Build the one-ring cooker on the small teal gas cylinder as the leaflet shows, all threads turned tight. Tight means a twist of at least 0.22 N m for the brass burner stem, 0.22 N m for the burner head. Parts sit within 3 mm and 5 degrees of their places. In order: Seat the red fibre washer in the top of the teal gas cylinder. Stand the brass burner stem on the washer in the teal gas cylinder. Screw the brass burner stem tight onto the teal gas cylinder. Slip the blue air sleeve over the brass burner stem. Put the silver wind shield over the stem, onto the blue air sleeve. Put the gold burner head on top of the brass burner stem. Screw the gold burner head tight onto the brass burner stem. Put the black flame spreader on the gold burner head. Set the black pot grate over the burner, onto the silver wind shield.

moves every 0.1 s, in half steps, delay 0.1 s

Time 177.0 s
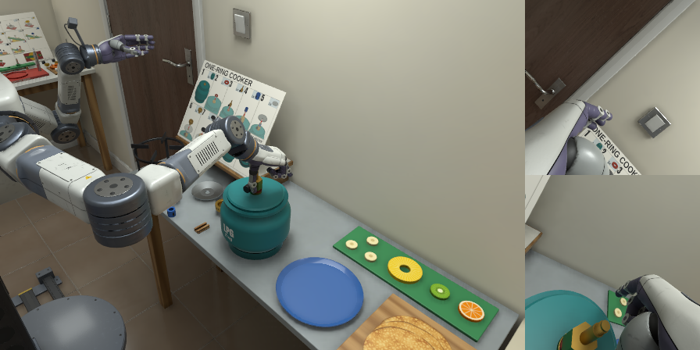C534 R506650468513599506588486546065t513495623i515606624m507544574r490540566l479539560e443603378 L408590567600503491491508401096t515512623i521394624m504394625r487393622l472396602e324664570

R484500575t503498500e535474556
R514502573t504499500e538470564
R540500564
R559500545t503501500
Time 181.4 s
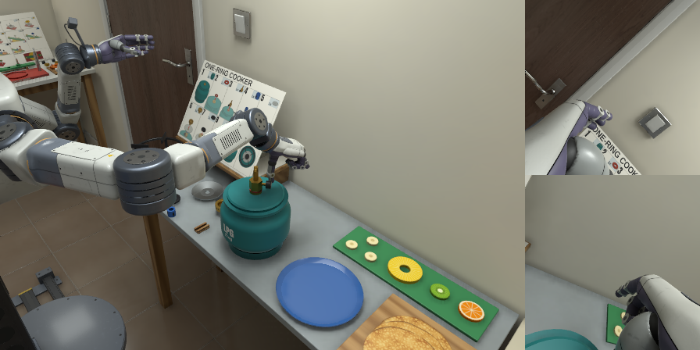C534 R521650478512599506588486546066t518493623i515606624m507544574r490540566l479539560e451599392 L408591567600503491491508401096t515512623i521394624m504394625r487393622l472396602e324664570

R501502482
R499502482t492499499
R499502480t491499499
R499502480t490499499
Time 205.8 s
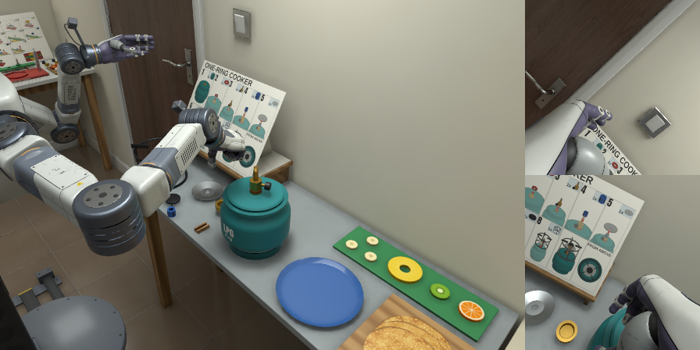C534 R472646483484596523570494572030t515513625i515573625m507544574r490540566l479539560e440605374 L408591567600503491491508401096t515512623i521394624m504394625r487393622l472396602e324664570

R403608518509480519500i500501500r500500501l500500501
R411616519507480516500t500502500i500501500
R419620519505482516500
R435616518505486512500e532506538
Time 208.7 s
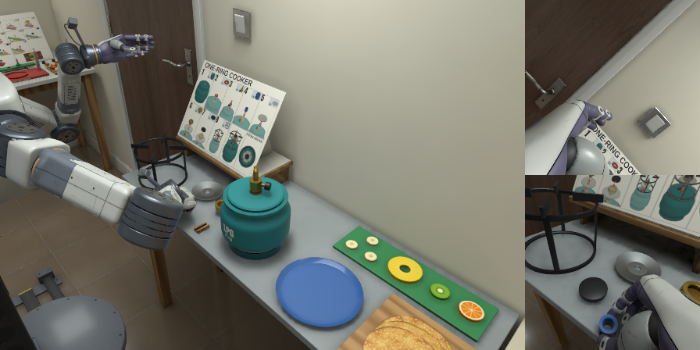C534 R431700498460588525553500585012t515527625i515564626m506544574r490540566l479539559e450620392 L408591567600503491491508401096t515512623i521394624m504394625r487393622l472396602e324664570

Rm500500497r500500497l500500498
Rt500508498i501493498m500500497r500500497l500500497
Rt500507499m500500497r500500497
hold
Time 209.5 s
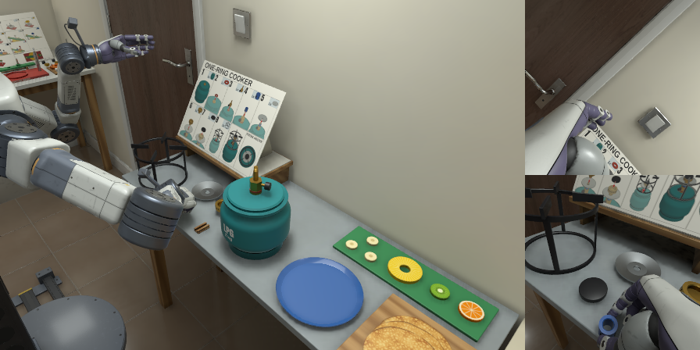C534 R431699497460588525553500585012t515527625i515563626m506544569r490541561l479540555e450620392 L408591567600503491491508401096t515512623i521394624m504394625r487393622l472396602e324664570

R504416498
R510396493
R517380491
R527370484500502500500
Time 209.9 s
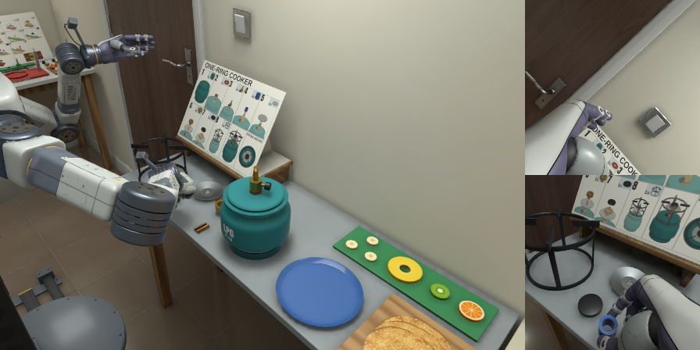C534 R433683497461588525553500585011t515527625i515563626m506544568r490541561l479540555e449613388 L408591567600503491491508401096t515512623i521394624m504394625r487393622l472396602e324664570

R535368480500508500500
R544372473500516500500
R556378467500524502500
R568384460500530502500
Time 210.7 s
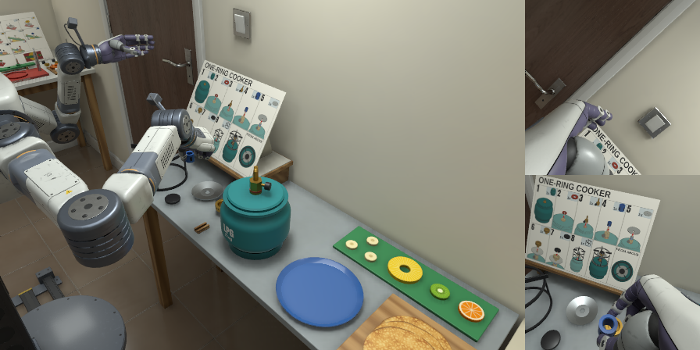C534 R455639485470588536576500566011t516528625i515564626m506544568r490541561l479540555e436606370 L408591567600503491491508401096t515512623i521394624m504394625r487393622l472396602e324664570

R608442437500550500500
R610456435500552500500
R614470433500556500500e496506494
R608484437500556500500e500506498
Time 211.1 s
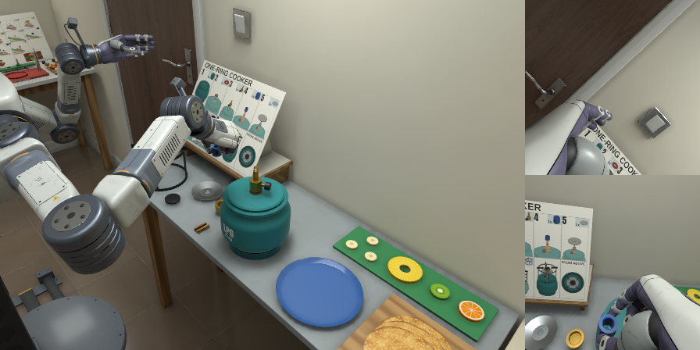C534 R475629473482588544592500538011t516528625i515564626m506544568r490541561l479540555e432607367 L408591567600503491491508401096t515512623i521394624m504394625r487393622l472396602e324664570

R601498444500554500500e504502502
R583512453498548498500e504498504
R562528466498540498500e504498504
R537528480498526498500e502500504
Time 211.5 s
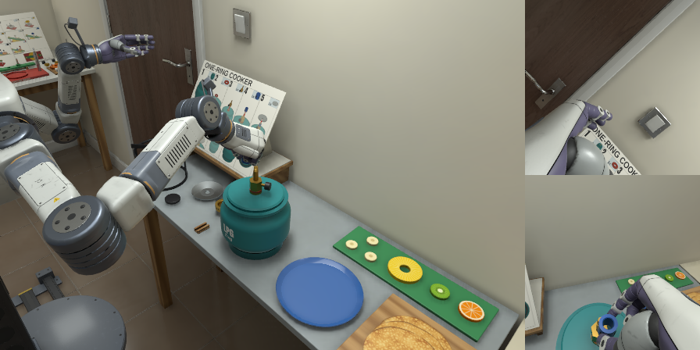C534 R494629463497588547600500505011t516528625i515564626m506544568r490541561l479540555e432607367 L408591567600503491491508401096t515512623i521394624m504394625r487393622l472396602e324664570

R517518491500514500500e502500502
Re500500500
R500502500
hold
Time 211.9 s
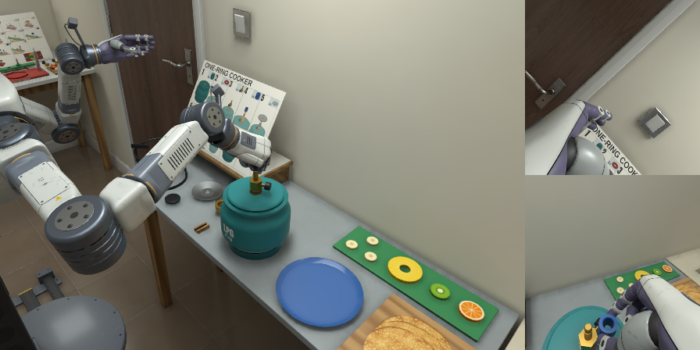C534 R498632461502588547600500496011t516528625i515564626m506544568r490541561l479540555e433607367 L408591567600503491491508401096t515512623i521394624m504394625r487393622l472396602e324664570

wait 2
R501500514500500498500t500506499
R502502526
R502508540498500496500
R502516540498500496500
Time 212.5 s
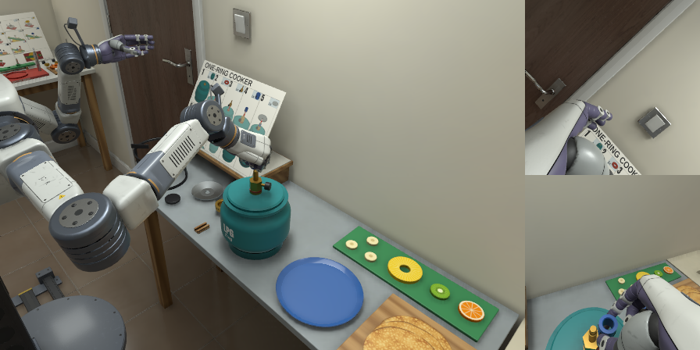C534 R498632464503588547600499496011t516528625i515564626m506544568r490541561l479540555e434607369 L408591567600503491491508401096t515512623i521394624m504394625r487393622l472396602e324664570

R502530528
R501540512
R500548502
R500546498
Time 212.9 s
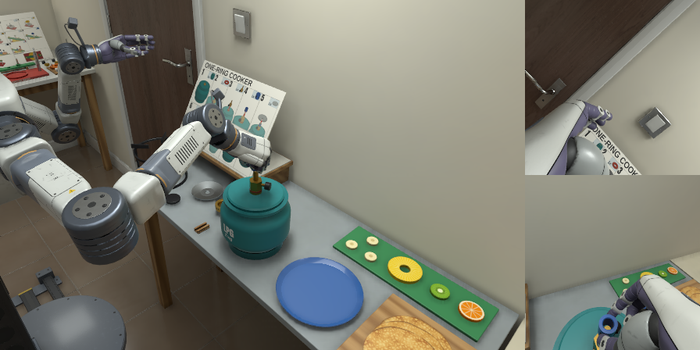C534 R498638469504589546600497496011t516528625i515564626m506544568r490541561l479540555e437606372 L408591567600503491491508401096t515512623i521394624m504394625r487393622l472396602e324664570

R500540500
R500530500
R500518500
hold
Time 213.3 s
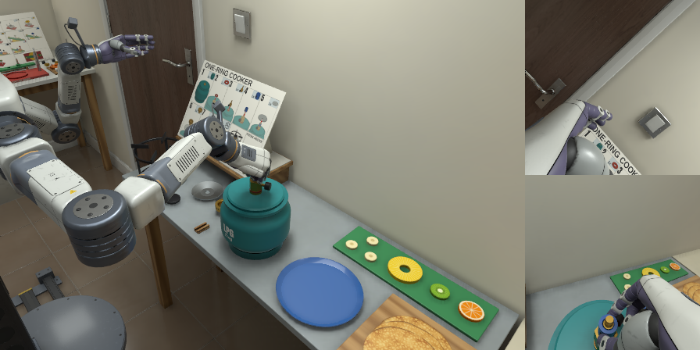C534 R498645469504589546600497496011t515528625i515564626m506544568r490541561l479540555e437607371 L408591567600503491491508401096t515512623i521394624m504394625r487393622l472396602e324664570

hold
R500500500
hold
Rt500505499i501496499
Rt499496501i500507501m500497509
Rt500484502i502522502m499510537r500500501
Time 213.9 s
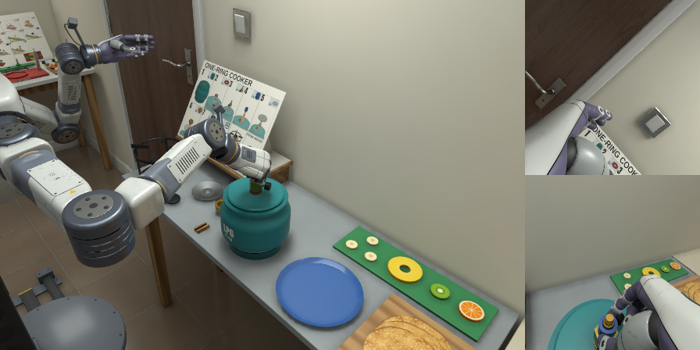C534 R498646469504589546600497496011t515528625i515564626m506544568r490541561l479540555e437607371 L408591567600503491491508401096t515512623i521394624m504394625r487393622l472396602e324664570

Rt499470501i506535500m498541553r500500502l500500502
Rt500467497i505526498m500556543
Ri506519496m501545518r500500502
Rt500488497m501522502r500500502l500500502
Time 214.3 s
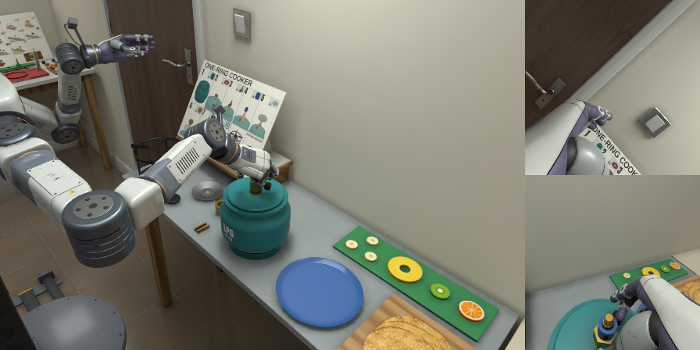C534 R498645469504589546600497496072t515500626i520596627m505578623r490541563l478540557e437607371 L408591567600503491491508401096t515512623i521394624m504394625r487393622l472396602e324664570

Rm501514500r500500502
Rr500500502
Rm500505500l500499501
Rr500499501
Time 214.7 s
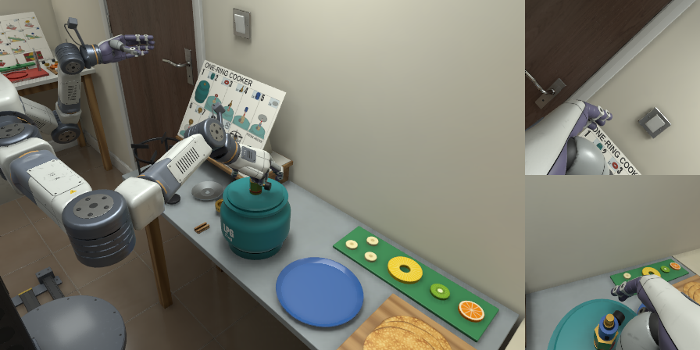C534 R498645469504589546600497496096t515488623i523603625m506605626r490541565l478540559e437607371 L408591567600503491491508401096t515512623i521394624m504394625r487393622l472396602e324664570

Rl501499501
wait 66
R498470500
R498438498
R496404492
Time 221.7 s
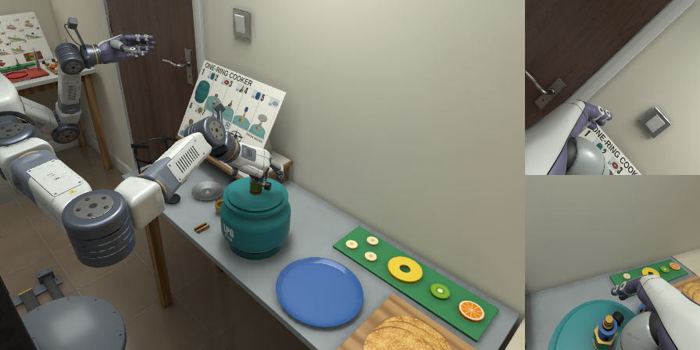C534 R498643469504588546600497496096t515488623i524604625m506606626r490540566l479539560e437607371 L408591567600503491491508401096t515512623i521394624m504394625r487393622l472396602e324664570

R491392485
R480386467502498500500
R469396448508496500500
R455432421518494501500
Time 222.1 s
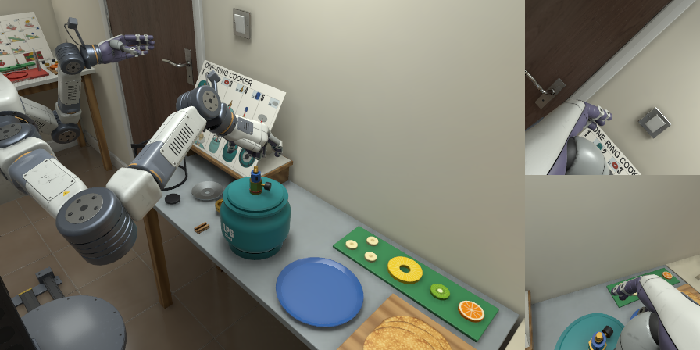C534 R496623465504588547600497497096t515488623i524604625m506606626r490540566l479539560e436606371 L408591567600503491491508401096t515512623i521394624m504394625r487393622l472396602e324664570

R448474405528492502500e395540418
R450518405532490504500e379552419
R457544420530490504500e382554435
R471558444526492502500
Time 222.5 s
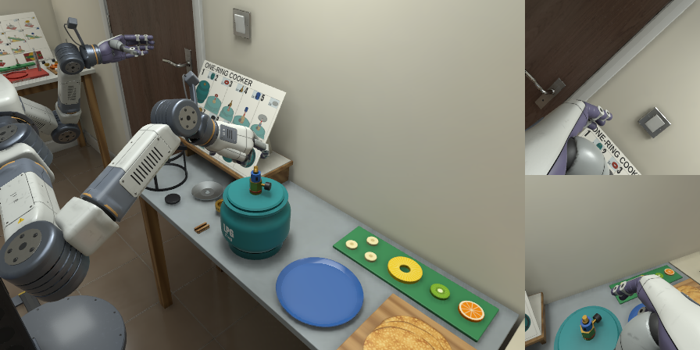C534 R487618449500579562600499502096t515488623i524604625m506606626r490540566l479539560e420612357 L408590567600503491491508401096t515512623i521394624m504394625r487393622l472396602e324664570

R480556463520494503500
R491538481512496501500
hold
hold
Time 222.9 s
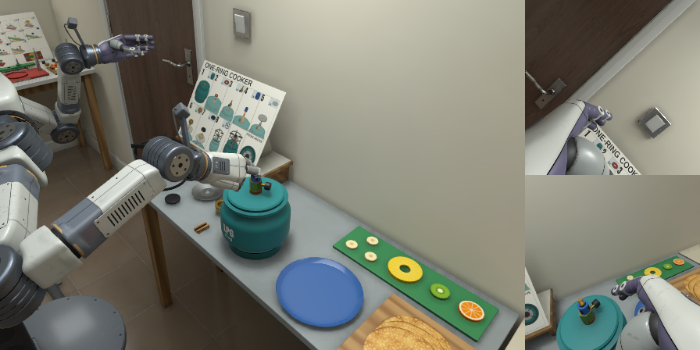C534 R483627442497571570600499505096t515488623i524604625m506606626r490540566l479539560e404618350 L408590567600503491491508401096t515512623i521394624m504394625r487393622l472396602e324664570

hold
hold
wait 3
R500498500 L500498500
R500488500e500492500 L500488500e502490502
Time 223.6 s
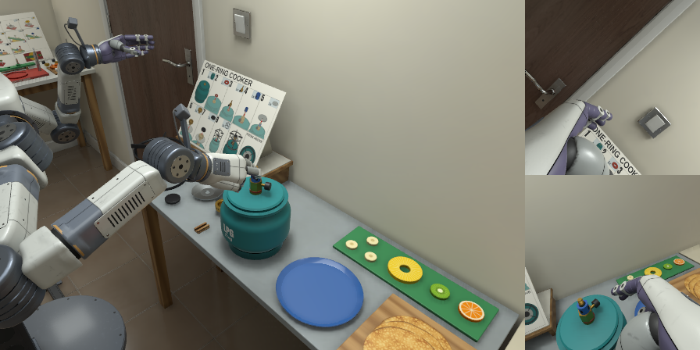C534 R483627442497571570600500505096t515488623i524604625m506606626r490540566l479539560e404618350 L408591567600503491491508401096t515512623i521394624m504394625r487393622l472396602e324664570

R500474500e500476500 L500474500e502476502
R500462500e500464500 L500462500e500464500
R500466500e500464500 L500466500e498466498
R500478500e500476500 L500480500e498478498
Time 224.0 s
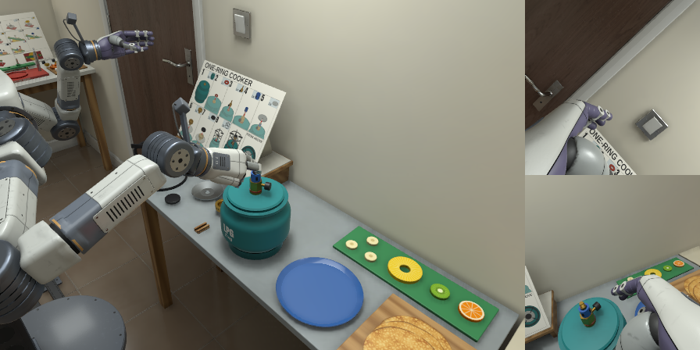C534 R483623442497571570600500505096t515488623i524604625m506606626r490540566l479539560e404615350 L408586567600503491491508401096t515512623i521394624m504394625r487393622l472396602e324660570

L500494500
R500500500
hold
hold
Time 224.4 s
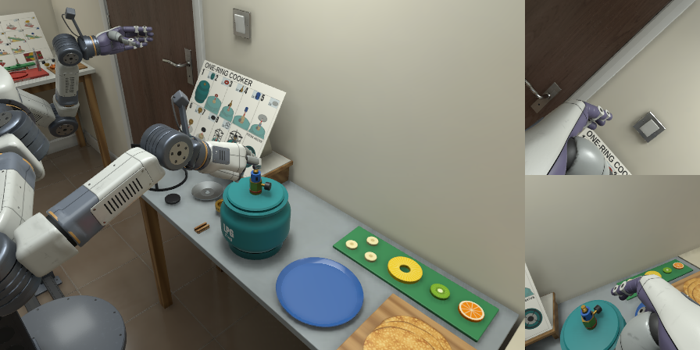C534 R483620442497571570600500505096t515488623i524604625m506606626r490540566l479539560e404612350 L408584567600503491491508401096t515512623i521394624m504394625r487393622l472396602e324657570

hold
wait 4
B500498500
B500490500
B500479500
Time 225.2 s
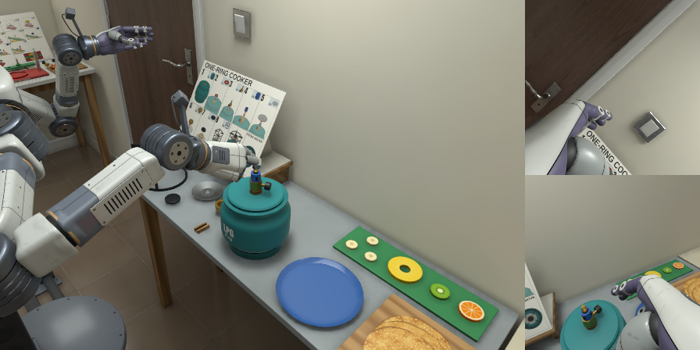C534 R483620442497571570600499505096t515488623i524604625m506606626r490540566l479539560e404612350 L408584567600503491491508401096t515512623i521394624m504394625r487393622l472396602e324657570

B500468500
B500457500
B500449501
B500441501
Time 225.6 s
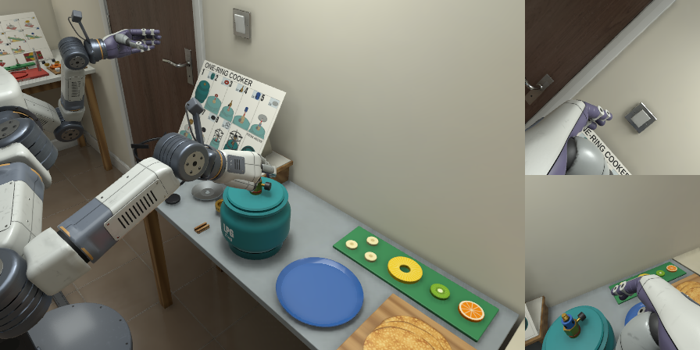C534 R493620432497571570600499505096t515488623i524604625m506606626r490540566l479539560e412612342 L418584557600503491491508401096t515512623i521394624m504394625r487393622l472396602e332657561

B500435500
B500431500
B500430500
B500429501
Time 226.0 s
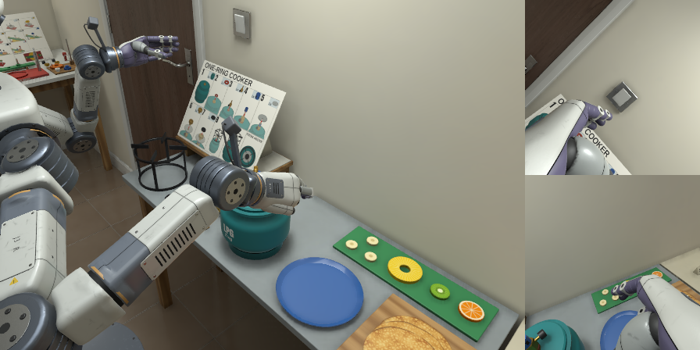C534 R512620412496571570600500506096t515488623i524604625m506606626r490540566l479539560e430612323 L437584537600503491491508401096t515512623i521394624m504394625r487393622l472396602e350657542

B500430500
B500434500
B499440500
B499447501
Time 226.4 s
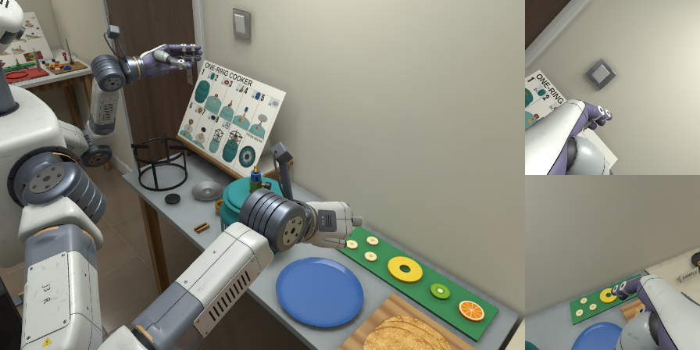C534 R531620391496571570600500506096t515488623i524604625m506606626r490540566l479539560e450612302 L456584516600503491491508401096t515512623i521394624m504394625r487393622l472396602e369657521

B500456501
L496500504 B501466500
B500476500
B499487500
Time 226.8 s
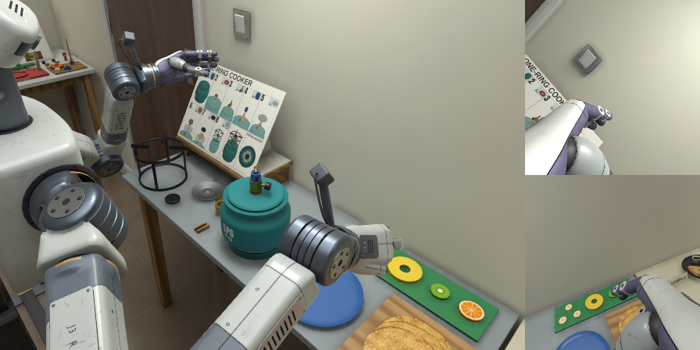C534 R543621379496571570600500506096t515488623i524604625m506606626r490540566l479539560e463612288 L468584503600503491491508401096t515512623i521394624m504394625r487393622l472396602e382657507

hold
hold
hold
hold
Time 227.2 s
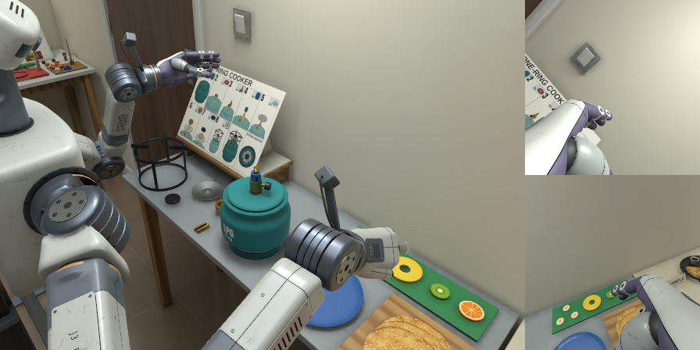C534 R544620378496571570600499506096t515488623i524604625m506606626r490540566l479539560e465612285 L468584502600503491491508401096t515512623i521394624m504394625r487393622l472396602e384657504

hold
hold
hold
hold
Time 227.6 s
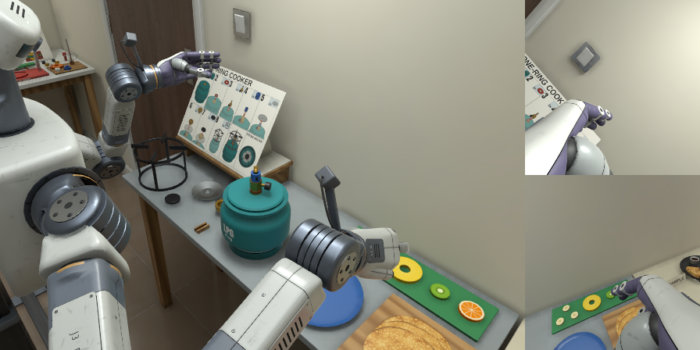C534 R544620378496571570600500506096t515488623i524604625m506606626r490540566l479539560e465612285 L469584502600503491491508401096t515512623i521394624m504394625r487393622l472396602e384657504

hold
hold
hold
hold
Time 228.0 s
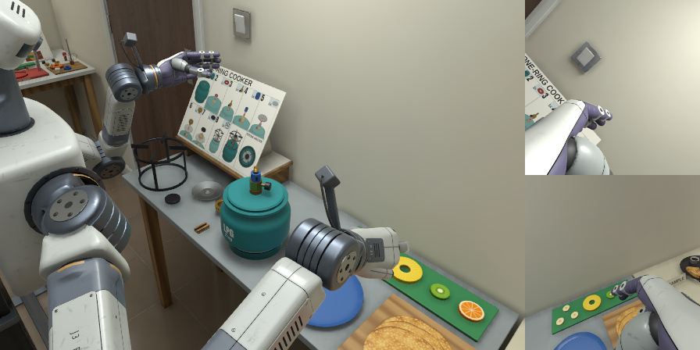C534 R544620378496571570600500506096t515488623i524604625m506606626r490540566l479539560e465612285 L469584502600503491491508401096t515512623i521394624m504394625r487393622l472396602e384657504

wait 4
Li501500500r500508501l500501501
Li502500500m501500500r500538496l502520507
Lm502500500r502562471l505552498
Li502500500r502552451l507562471
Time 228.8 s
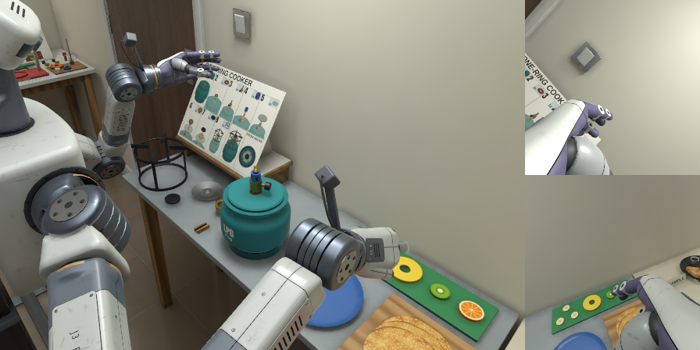C534 R544620378496571570600500506096t515488623i524604625m506606626r490540566l479539560e465612285 L469584502600503491491508401096t515512623i523395624m505394625r487421621l473409608e384657504

Lr503524452l505539452
Ll502512464
Ll500499484
hold
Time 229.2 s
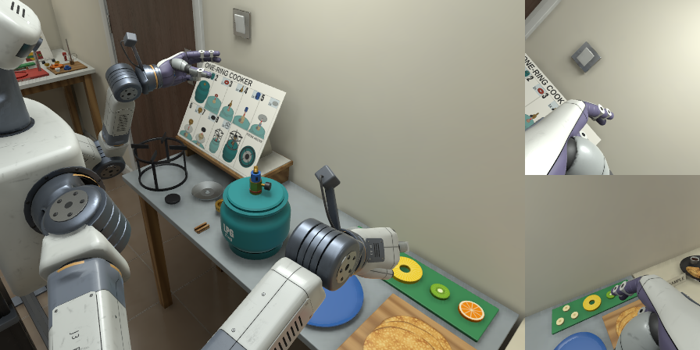C534 R544620378496571570600500506096t515488623i524604625m506606626r490540566l479539560e465612285 L469584502600503491491508401096t515512623i524395624m506394625r490460567l479462563e384657504

Lr500500499l500499497
hold
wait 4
L493500512507498514500t500497501i500504501m500504500
L486502527516494529500t500488501i500515501m500512500
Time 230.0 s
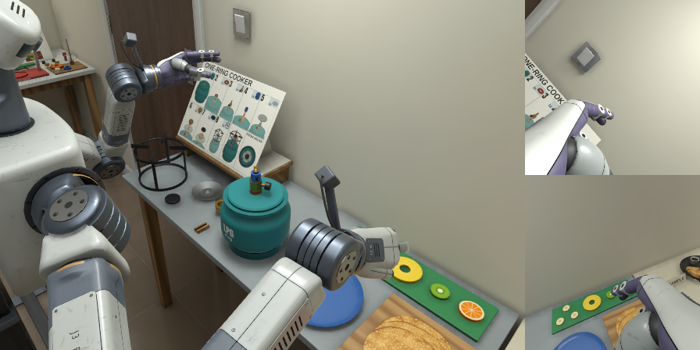C534 R544620378496571570600500506096t515488623i524604625m506606626r490540566l479539560e465612285 L469584502600503491491508401096t515512623i524395624m506394625r490460566l478460560e384657504

L479510543525492549500m500512500
L477524549528490560500t500488500i500511500m500512500
L475540556530488568500t500489500i500511500m500512500e466424562
L475558556530488572500t500487500i500511500m500512500e461434552
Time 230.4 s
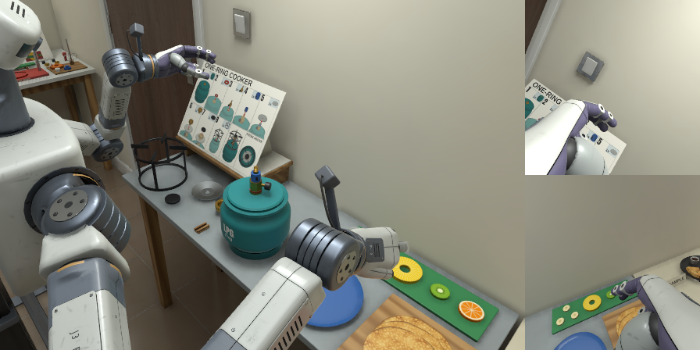C534 R544620378496571570600499506096t515488623i524604625m506606626r490540566l479539560e465612285 L465588510594534499492520402073t515498624i524411626m506409625r490460566l478460560e381647514

L475582558530488572500t500487500i500511500m500512500e450448541
L477602555526488573500t500489500i500512500m500512500
L481618551524488567500t500490500i500512500m500512500
L485626543522490561500t500491500i500506500m500511500
